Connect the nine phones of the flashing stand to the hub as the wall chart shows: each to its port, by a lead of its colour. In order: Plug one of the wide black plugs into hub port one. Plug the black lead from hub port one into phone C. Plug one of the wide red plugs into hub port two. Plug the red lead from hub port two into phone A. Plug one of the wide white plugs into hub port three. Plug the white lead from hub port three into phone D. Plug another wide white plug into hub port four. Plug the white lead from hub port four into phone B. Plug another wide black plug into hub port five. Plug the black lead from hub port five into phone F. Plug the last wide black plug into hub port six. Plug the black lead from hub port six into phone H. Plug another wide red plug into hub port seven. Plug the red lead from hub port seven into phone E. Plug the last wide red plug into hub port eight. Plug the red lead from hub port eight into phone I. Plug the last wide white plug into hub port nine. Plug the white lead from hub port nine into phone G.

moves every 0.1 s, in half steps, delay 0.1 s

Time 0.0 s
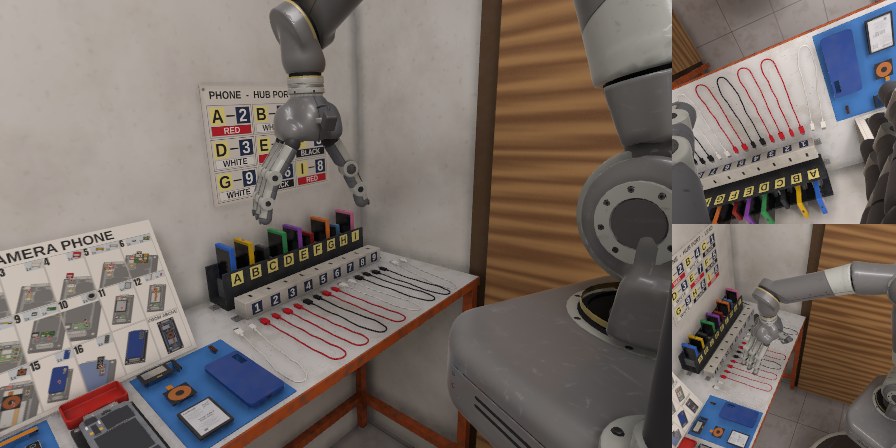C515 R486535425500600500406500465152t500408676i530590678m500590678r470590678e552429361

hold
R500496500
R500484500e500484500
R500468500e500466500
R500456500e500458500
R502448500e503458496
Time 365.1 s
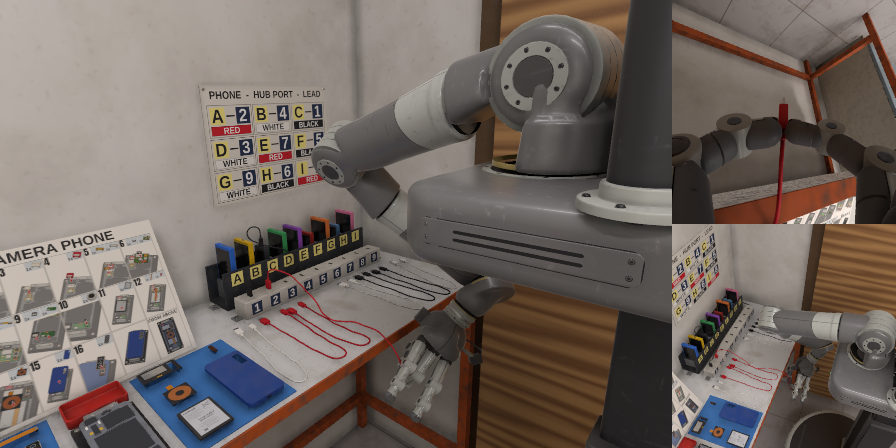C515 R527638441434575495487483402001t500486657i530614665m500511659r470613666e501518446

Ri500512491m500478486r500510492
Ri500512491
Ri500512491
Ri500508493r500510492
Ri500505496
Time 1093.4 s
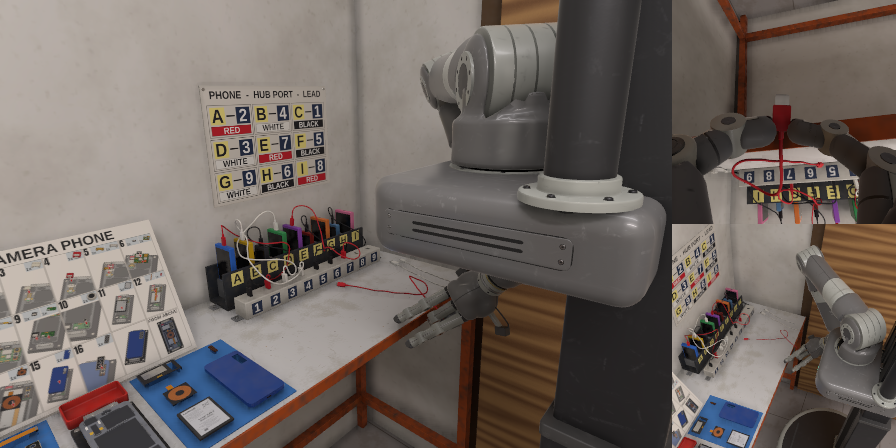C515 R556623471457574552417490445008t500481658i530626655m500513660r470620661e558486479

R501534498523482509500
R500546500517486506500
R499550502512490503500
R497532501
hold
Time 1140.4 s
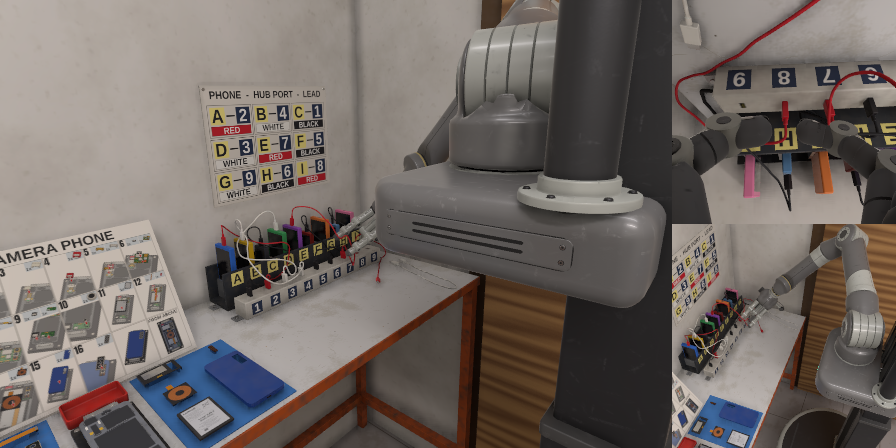C515 R522593544456581539426492433019t500478658i530625657m500520660r470625657e594463465

R521500512
R531498507
R536496498
R538496490
R533496485
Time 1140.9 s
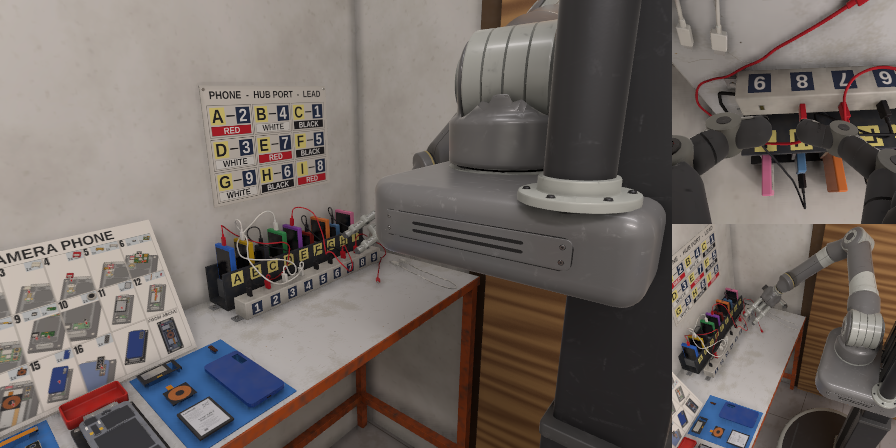C515 R529592545456581539426492433019t500478658i530625657m500520660r470625657e601466462

R523496486
R515498490
R508500495
hold
hold
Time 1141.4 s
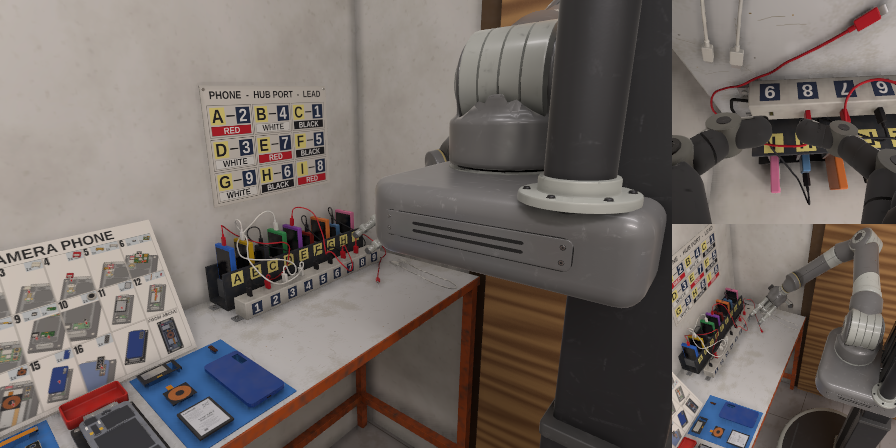C515 R535592542456581539426492433019t500478658i530625657m500520660r470625657e607466459

R500498493498500496500t500496500m500504500
R502496485495500492500
R504492477491502488500
R506488466488504481500
R505486456484504476500
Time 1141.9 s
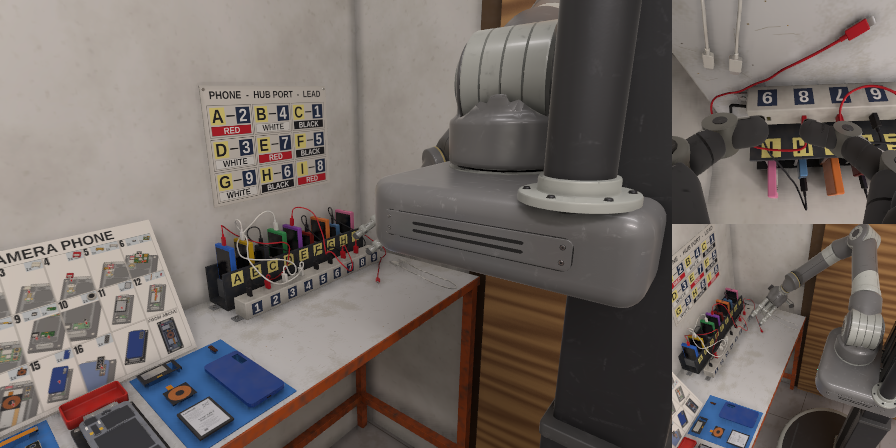C515 R536591539460584536425493434025t500475658i530625657m500524660r470625657e602460460

R505486449480506474500
R505490442478510475500
R502492438477514479500
R496496432476516481500
R496498430475518483500
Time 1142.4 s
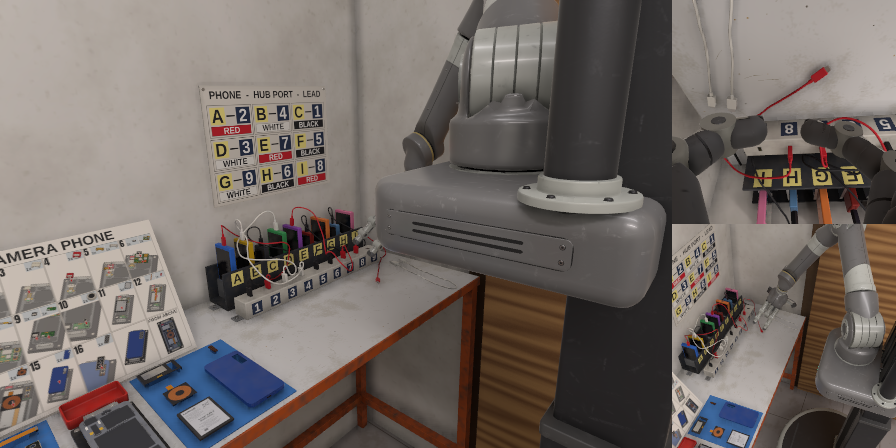C515 R538588524481596523420498441027t500474658i530625657m500524660r470625657e579440461

R494500436477518484500
R494500445480516486500
R496500460486512489500
R497502475492506493500
R500500488495504497500
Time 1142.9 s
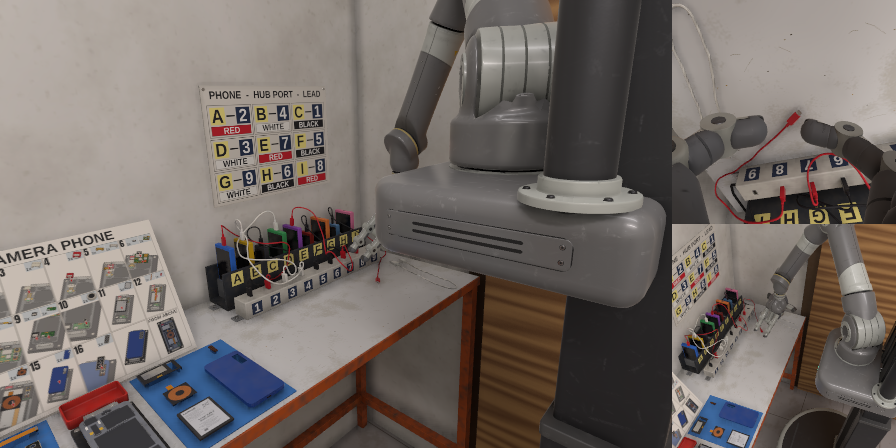C515 R537588508496600507411500454027t500474658i530625657m500524660r470625657e565434460

hold
hold
hold
R496506502
R494514506500502500500
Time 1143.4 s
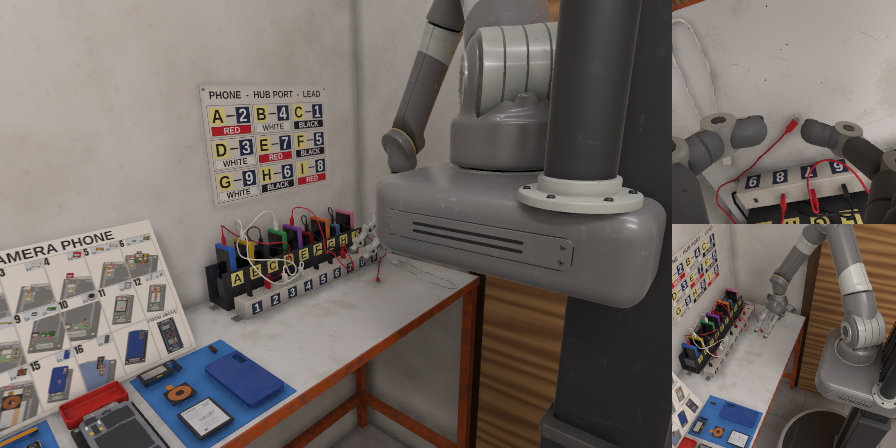C515 R537588507498600505411500455027t500474658i530625657m500524660r470625657e564434460

R492522514498504499500
R486530520497506498500
R482540526497508498500
R479548532498510499500
R478548533498510499500
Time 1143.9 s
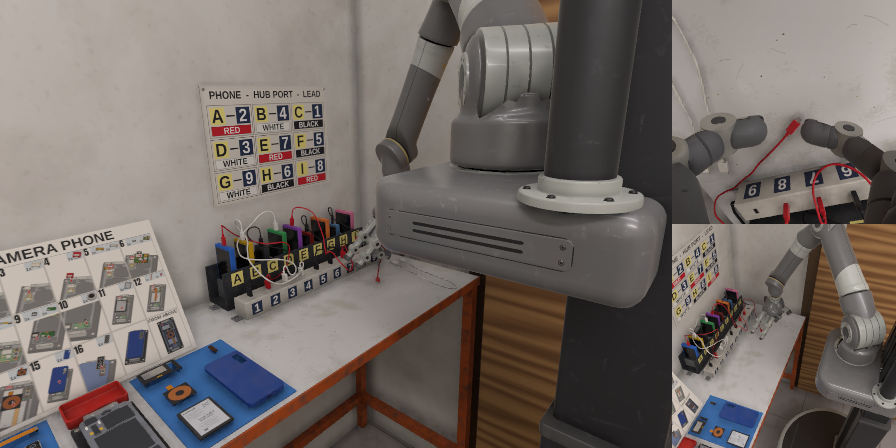C515 R534595511499600502409500460027t500474658i530625657m500524660r470625657e561442466

R476544532498508499500
R476538532498506499500
R475532529500504500500
R479524523500502500500
R484516516
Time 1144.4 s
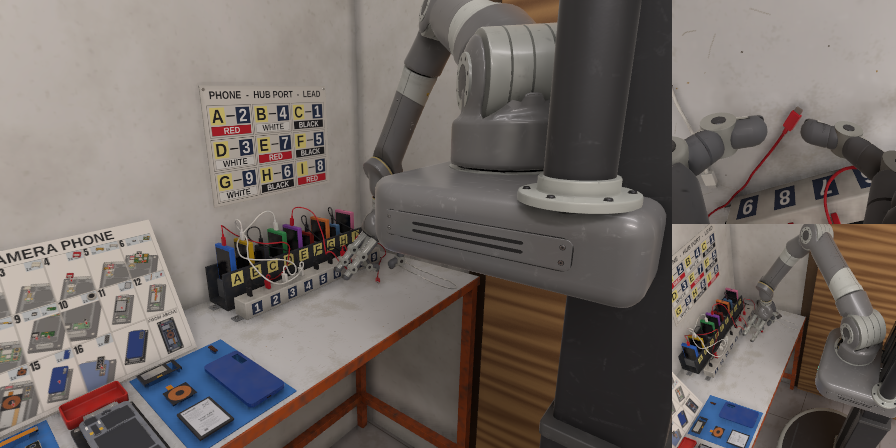C515 R527607520500600500406500466027t500474658i530625657m500524660r470625657e555456473

R488510512
R492506509
hold
hold
R500500500
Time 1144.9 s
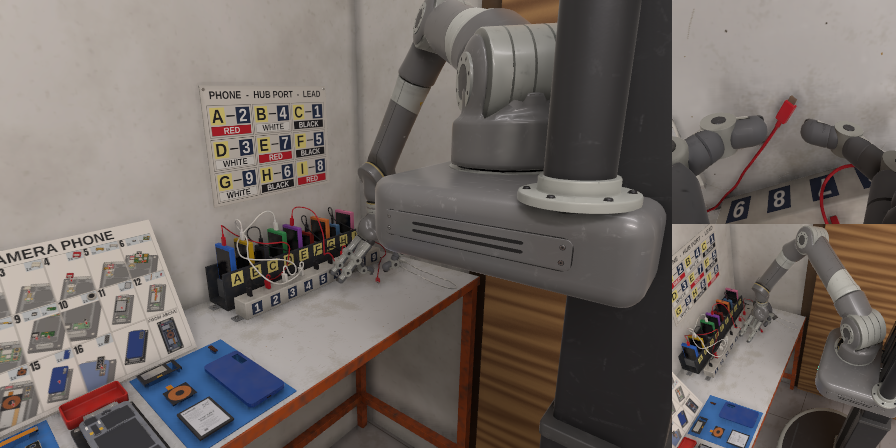C515 R524610523500600500406500466027t500474658i530625657m500524660r470625657e553460474

hold
hold
R499504502
R499510502
R496518502
R495524504
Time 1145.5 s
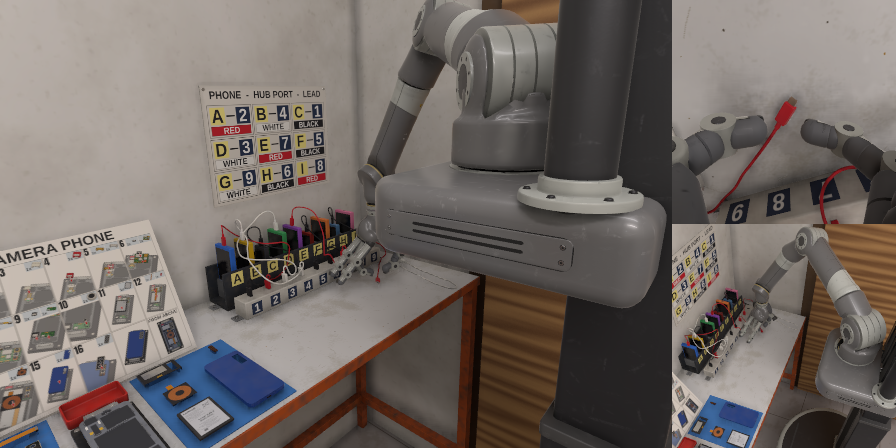C515 R524612523500600500406500466027t500474658i530625657m500524660r470625657e553461475

R498524503
R499520502
R499514502
R500510500
hold
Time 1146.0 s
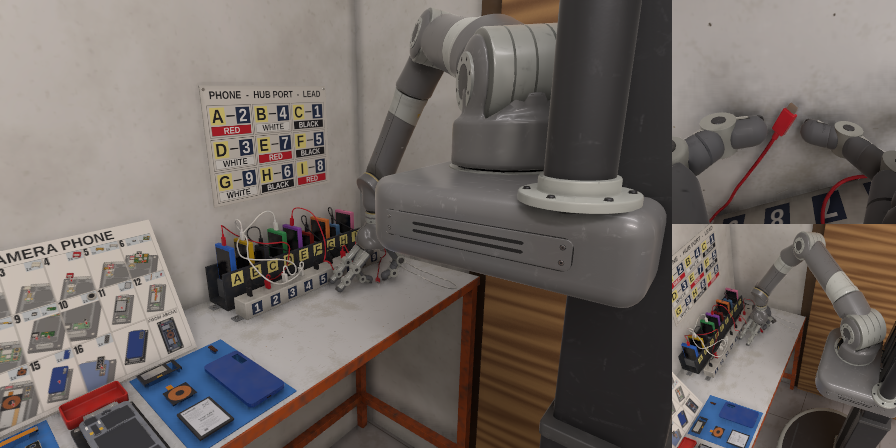C515 R523617524500600500406500466027t500474658i530625657m500524660r470625657e552466476

hold
R501502498t500506500m500496500
Rt500507500m500495500
hold
R500500500m500495500
Rt500502500m500495500
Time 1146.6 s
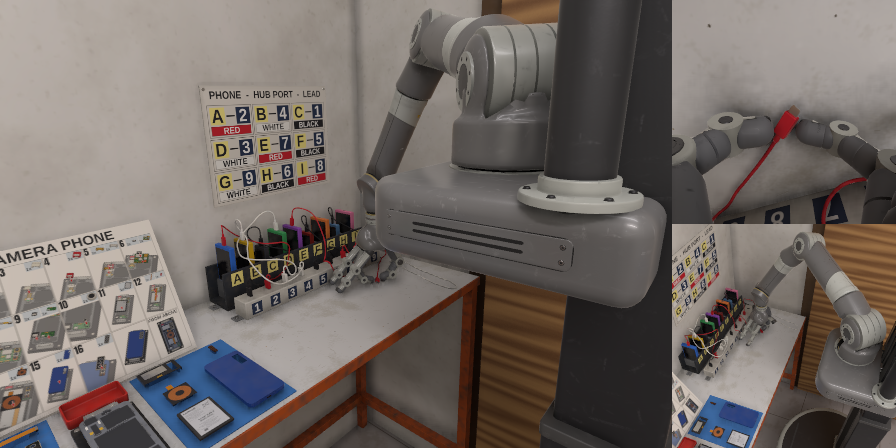C515 R523618524500600500406500466016t500480658i530625657m500520660r470625657e552467476

Rt500502500m500495500
Rt500499500m500499500
Rt500502498i500498501m500495497r500497502
Rt500503498i500497503m500495497r500496504
Ri500496504r500495504
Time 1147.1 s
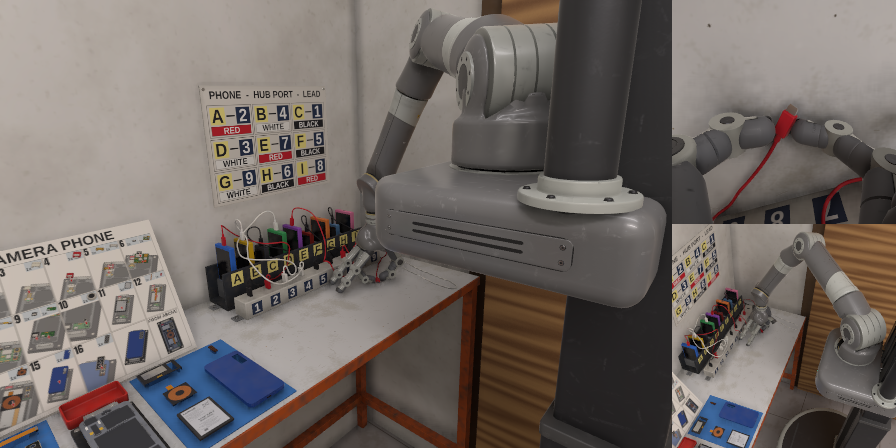C515 R523618524500600500406500466011t500481657i530623658m500515659r470623658e552467476

Ri500494505m500497499r500495504
Ri500497502
Ri500499501m500497499r500497503
Ri500497502
Rt500502500i500502498r500501499
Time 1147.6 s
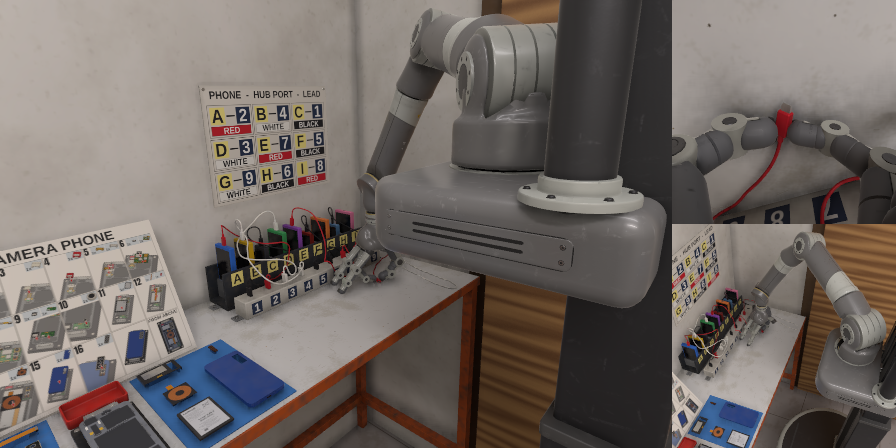C515 R523617524500600500406500466007t500482656i530620661m500513658r470619662e552466476

Ri500507494r500505495
Ri500511490r500505496
Ri500508493r500505496
Ri500502498r500505496
Ri500499501r500505496
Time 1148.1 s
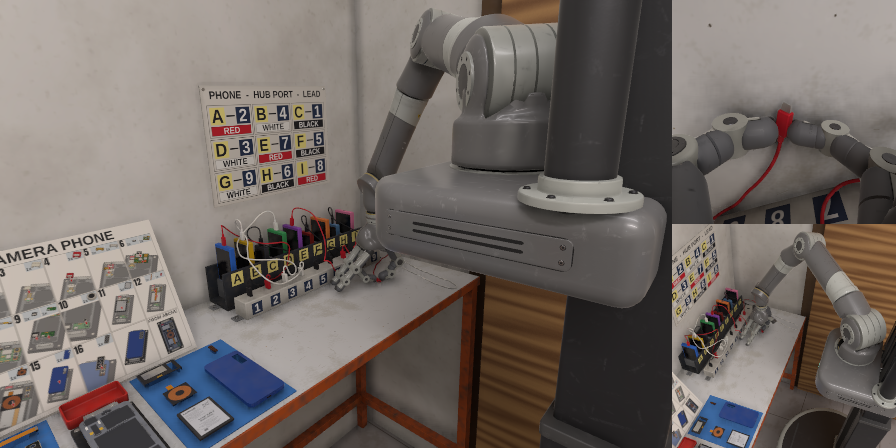C515 R523617524500600500406500466007t500483657i530629653m500513658r470621661e552466476

Rr500504496
hold
hold
hold
hold
R500496500
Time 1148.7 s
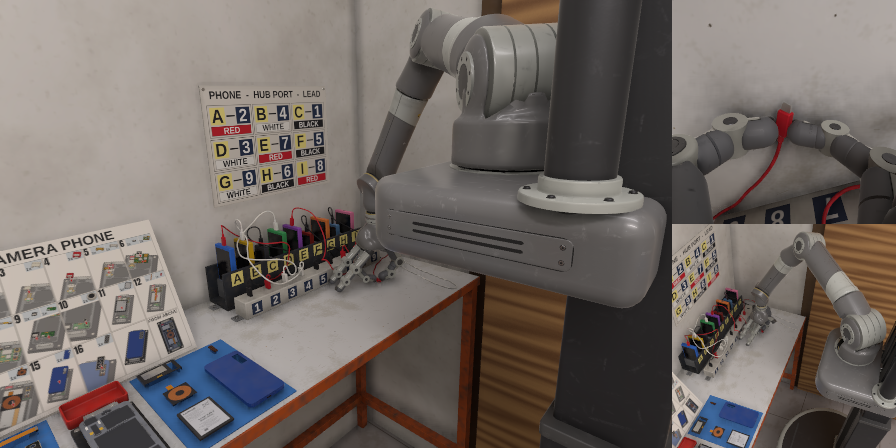C515 R523617524500600500406500466007t500483657i530627655m500513658r470625656e552466476

R500486500
R498476499
R498470499
R500464500
R500464500
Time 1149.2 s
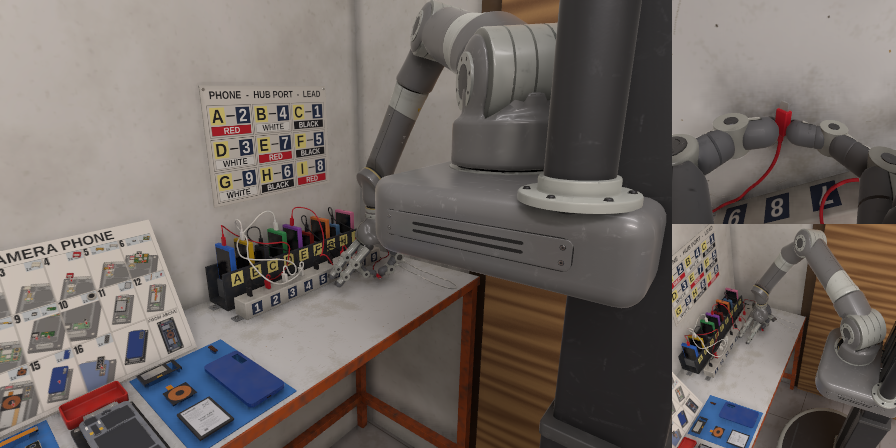C515 R523613524500600500406500466005t500483657i530627655m500512658r470625656e552462475

R499478502m500499500
R500494500
hold
hold
R507496497
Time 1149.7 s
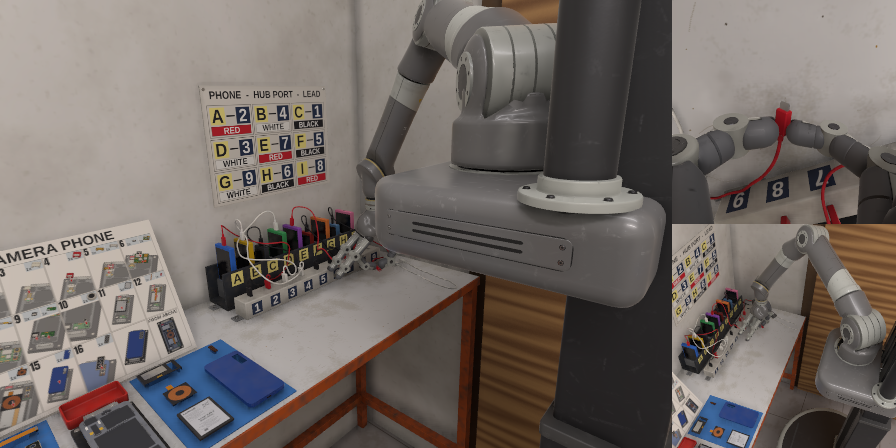C515 R523608524500600500406500466005t500483657i530627655m500512658r470625656e553459474

R513494494
R521488489
R530480485
R535468484
R538454483
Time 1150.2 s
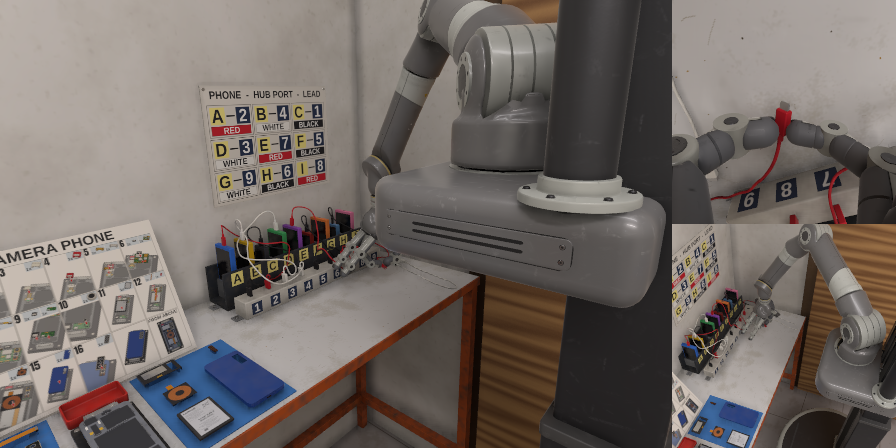C515 R528605522500600500406500466005t500483657i530627655m500512658r470625656e556455472

R536436482
R535424484
R532418486498504499500
R532414486498506499500
R533410485498510499500
